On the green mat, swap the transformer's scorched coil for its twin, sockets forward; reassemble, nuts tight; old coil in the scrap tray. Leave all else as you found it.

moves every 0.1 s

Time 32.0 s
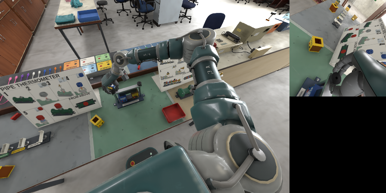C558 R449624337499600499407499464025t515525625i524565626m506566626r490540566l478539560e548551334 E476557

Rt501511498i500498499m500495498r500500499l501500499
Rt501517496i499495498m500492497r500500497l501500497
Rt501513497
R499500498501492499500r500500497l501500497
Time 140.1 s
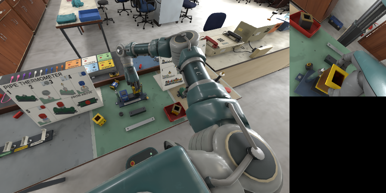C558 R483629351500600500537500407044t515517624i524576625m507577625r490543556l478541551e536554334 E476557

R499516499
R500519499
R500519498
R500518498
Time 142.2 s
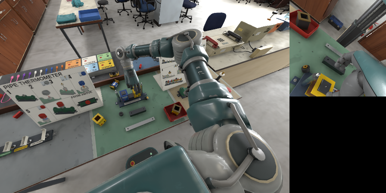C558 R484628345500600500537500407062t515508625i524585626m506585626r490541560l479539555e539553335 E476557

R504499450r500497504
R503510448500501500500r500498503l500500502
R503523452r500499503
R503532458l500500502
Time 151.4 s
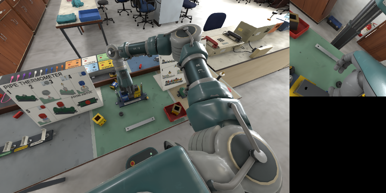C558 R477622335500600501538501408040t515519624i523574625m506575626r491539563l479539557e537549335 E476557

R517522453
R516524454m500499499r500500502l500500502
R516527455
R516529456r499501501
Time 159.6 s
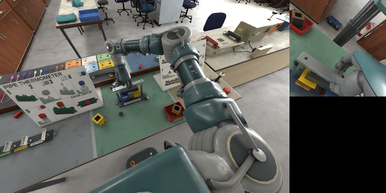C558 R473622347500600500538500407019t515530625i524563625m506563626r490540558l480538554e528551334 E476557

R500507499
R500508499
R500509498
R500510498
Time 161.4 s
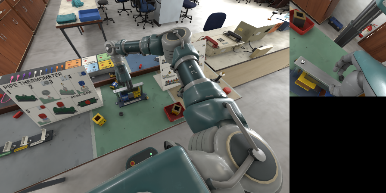C558 R473621345500600500542500409033t515523625i524571625m507570625r490540559l479538555e528551334 E476557

R499489470500479500500
R497501460500469500500t500497500
R493515455500461500500r500500502l500500501e481499498
R489523456500458500500l500500501e471502496
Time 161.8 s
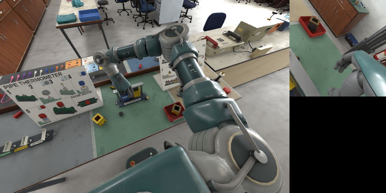C558 R472623331500600500577500436043t515518624i524576625m507576626r490540563l479538557e526548334 E476557

R484531460500457499500r500500502l500500501e464508494
R481535464500458499500r500500502l500501501
R478538471500460500500
R477541476500463500500r500500502l500501501
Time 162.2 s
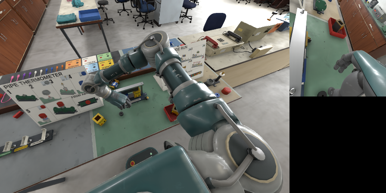C558 R464638318500600500599500489043t515518624i524576625m507576626r490540565l479539558e511553331 E476557

R478537484500470500500l500500501
R481533489500477500500
R487527494500485500500
R492521496500491500500
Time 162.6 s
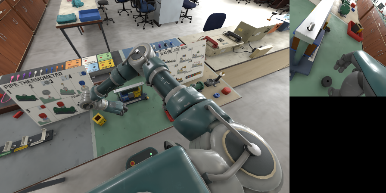C558 R458650314501600500598499518043t515518624i524576625m507576626r491540566l479539559e500560326 E476557

R497512499
R499504500501499501500
hold
hold
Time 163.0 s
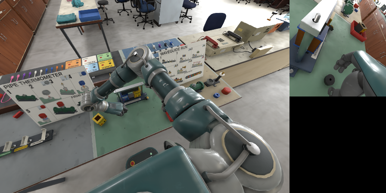C558 R457652314500600500598500521043t515518624i524576625m507576626r491540566l479539559e498562325 E476557

hold
R502506499
R503513499
R503517499
R502515499
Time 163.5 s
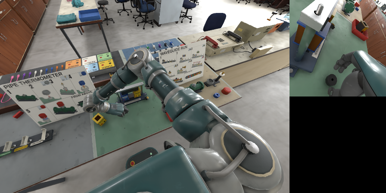C558 R458657314500600500598500520043t515518624i524576625m507576626r491540566l479539559e498565325 E476557

R500512499
R500510498
hold
R500502499
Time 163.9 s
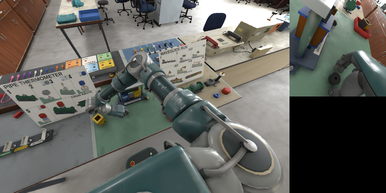C558 R458661314500600500598500520043t515518624i524576625m507576626r491540566l479539559e498568324 E476557

hold
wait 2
Rt500505500i500495500m500495500
hold
Rt500505500i500495500m500495500
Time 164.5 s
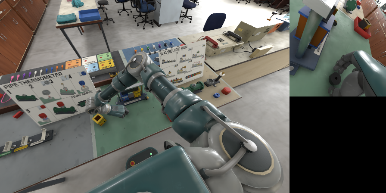C558 R458661314500600500598500520036t515521624i524572625m507572626r491540566l479539559e498568324 E476557

Rt500504500i500495500m500494500
Rt500504500i500495500m500494500
Rt500504500i500495500m500494500
Rt500504500i500495500m500494500
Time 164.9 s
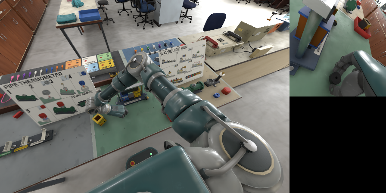C558 R458661314500600500598500520026t515525624i524566625m507566626r491540566l479539559e498568324 E476557

Rt499500500i500495500m500494500
Rt500504499i499499500m500498499
Rt501511498i499497499m499497498r500500498l500501498
Rt502519495i499495498m499495497r500500497l501500497
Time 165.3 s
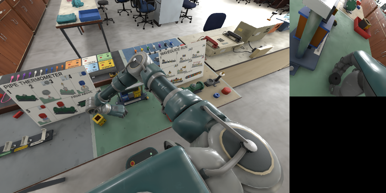C558 R458661314500600500598500520024t515526624i524564626m507564626r491540566l478539559e498568324 E476557

Rt501518495i499493498m499493497l501501497
R500496499t501518495i499490497m500491496r500500497l501501497
R500490499t501516495m500490496r500500497
R501483499500498500500l500500498
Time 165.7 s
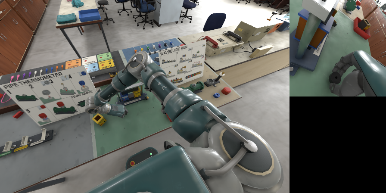C558 R458659314500600500598500520021t516528624i524565625m506563625r491540561l479540555e498567324 E476557

R502478499500495500500m500491497r499500497l500500498
R504470500500488500500
R506461504500478500500t501517495r500501497l500501498
R506453509500469500500
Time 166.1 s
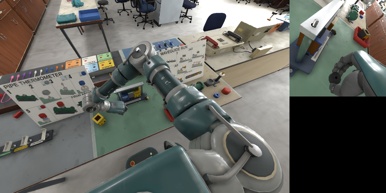C558 R460648315500600500593500536021t516527624i524564625m507563625r490540559l479540553e501557327 E476557

R504450513500464499500
R501449518500462499500r499501499l500501499
R497451523500460499500
R492456528500460500500e532464504
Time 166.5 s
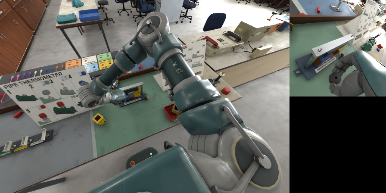C558 R461628322500600500563500578021t516527624i524564625m507563625r490542557l478542551e510538329 E476557

R488461531501461500500r500501499e536477505
R485470532501464500500
R485482530501469499500
R486495523500477500500
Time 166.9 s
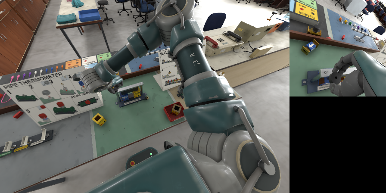C558 R455616335500600500517500598021t516527624i524564625m507563625r490542556l478542551e522530331 E476557

R490507514500486500500
R495511506500493500500
R498508501
R499502499
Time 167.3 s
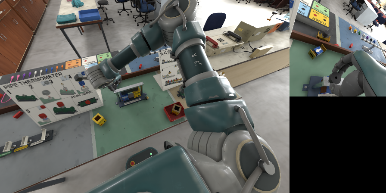C558 R452619339500600500504500600021t516527624i524564625m507563625r490542556l478542551e524532331 E476557

hold
hold
R501502498
R501505498
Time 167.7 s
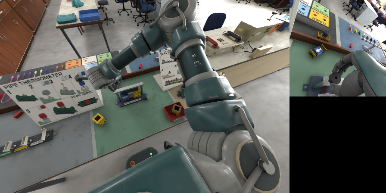C558 R453619339500600500504500600021t516527624i524564625m507563625r490542556l478542551e524532331 E476557

hold
R500501498
hold
hold
hold
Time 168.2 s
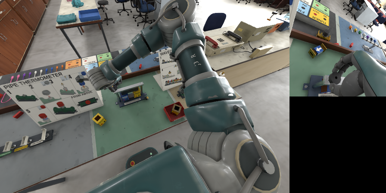C558 R453620339500600500504500600021t516527624i524564625m507563625r490542556l478542551e524533331 E476557

R499503499
R499507499
R499509499
R500508499
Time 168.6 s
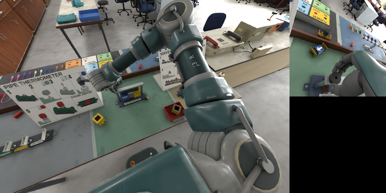C558 R453623339500600500504500600021t516527624i524564625m507563625r490542556l478542551e523534332 E476557

hold
hold
hold
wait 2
R499501498500523500500
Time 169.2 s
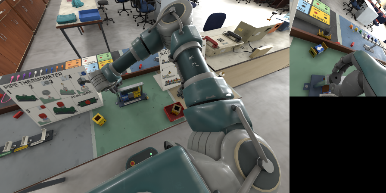C558 R453623339500600500505500600021t516527624i524564625m507563625r490542556l478542551e523535332 E476557

R499501499500545500500
R499501498500557500500
R500501498500558500500
R500501499500559500500
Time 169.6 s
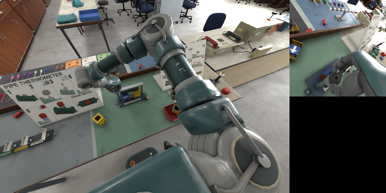C558 R453623339500600500574500568021t515527624i524563625m507563625r490542556l478542551e511541330 E476557

R500501499500559500500
R500501499500559500500e481519494
R501501499499558500500e483510494
R501501499500558500500
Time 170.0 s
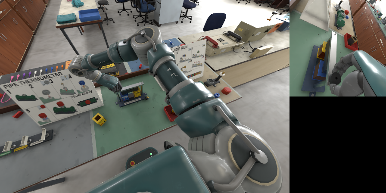C558 R453623339500600500600500494021t514527624i524563625m507563625r490542556l478542551e503548328 E476557

R501501499500559500500
R501501499500559500500
R501501499500559501500
R502501499500559501500
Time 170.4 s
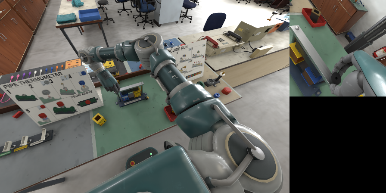C558 R453623339500600500565500424021t514527624i524563625m507562625r490542556l478542551e505553329 E476557

R502501500500559501500t504518496r500501499e534505511
R502501500500559500500
R502501500500559500500e548504511
R502502500500559500500
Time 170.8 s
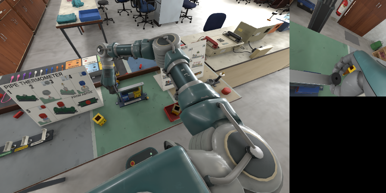C558 R453624339501600500490500401021t514526624i524563625m507563625r490543556l478542551e521555333 E476557

R502501500500559501500
R502501499501559501500
R502501499501558501500
R502501499500554501500t505518495
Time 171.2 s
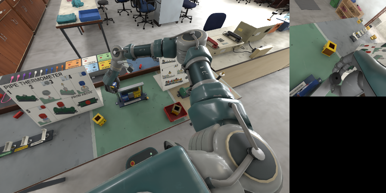C558 R452623339500600500422501438021t514527624i524563625m507563626r490543556l478542551e542553334 E476557

R502501499500550501500
R502501498500538500500
R502501498500521500500
hold
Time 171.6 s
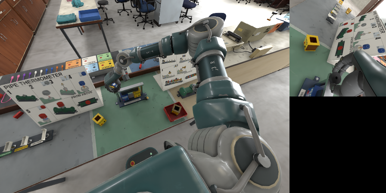C558 R453624339500600500403500477021t515528624i524564625m507564626r490543556l478542551e550544333 E476557

hold
hold
R501501497501498500500t502509498i499495499m499495498
R501501497500495500500t499500500i500499500m500499500
R501501498500489500500t500499500i500501500m500501500
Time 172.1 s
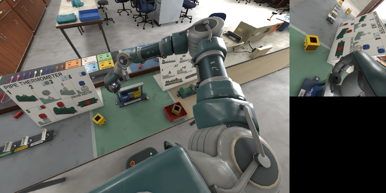C558 R452623339500600500403500474022t515527624i524565626m506564626r490543556l478542551e550544333 E476557

R501501498500481500500t500498500i500502500m501502500
R501502498501465499500t500498500i500502500m500502500
R500501498501451499500t500497500i500502500m500502500
R499500498500443499500t500496500i500505499m500506499r500498504l500498502
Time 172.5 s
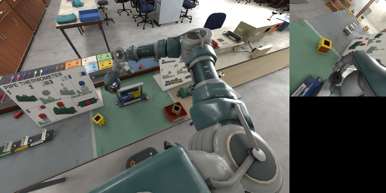C558 R452624339500600501423501436028t514525624i525568626m506568626r490543556l478542551e543553334 E476557

R500500498499442500500i499505499m500507499l501498503
R500499498500442500500i499503500m500505499r500498507l501498506
R500499498500442500500m500501500
R500499498501442499500m500498500
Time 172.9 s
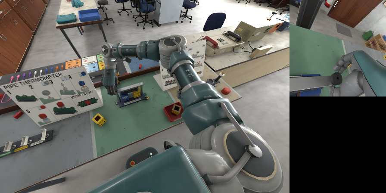C558 R453624339499600500493500400036t514522624i524572625m506574625r490541562l479539557e523557333 E476557

R500499498501442499500r500500502l500500502
R500499499501442499500r500500502l500500502
R500499500501442499500r500500502
R500499500501442499500r500500502
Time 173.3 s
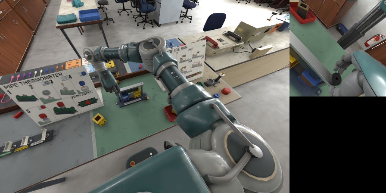C558 R453624339499600499566500425035t514522624i524572626m506572625r490540565l479539559e507556329 E476557

R500499500502441499500e481485493
R500499499502441500500
R500499499501442500500
R500499499500443500500
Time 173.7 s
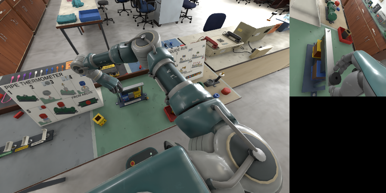C558 R453625339500600500600500497035t514522624i524572626m506572625r490540566l479539559e503550328 E476557

R499499500501443499500
R499499499501442500500
R499499498500442500500e520477504
R500499498500443500500
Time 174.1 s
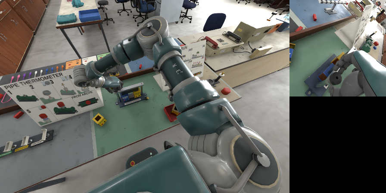C558 R453624339500600500572500570035t514522624i524572626m506572625r490540566l479539559e509541329 E476557

R500500499500443499500e537492509
R500499499500443500500
R500500500501443500500
R499499499501442500500
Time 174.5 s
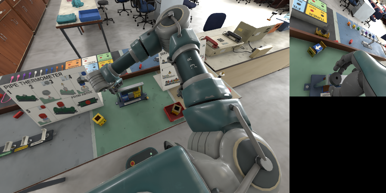C558 R453624339500600500500500600035t514522624i524572626m506572625r490540566l479539559e524537332 E476557

R499500498500442500500
R499499499500443500500
R500500500500444500500e537488496
R500499500500450500500
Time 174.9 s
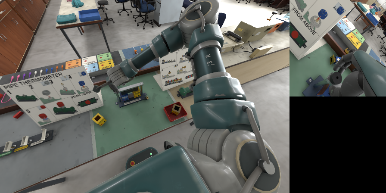C558 R452624339501600500428501570035t514522624i524572626m506572625r490540566l479539559e541533332 E476557

R499500499500457500500
R498500499499463500500
R498499500500476501500e479469491
hold
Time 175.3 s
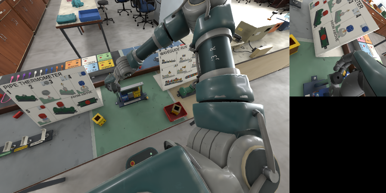C558 R452624339501600500403501526035t514522624i524572626m506572625r490540566l479539559e538522329 E476557

R500499499
hold
hold
Rt501505500i500495500m500495500
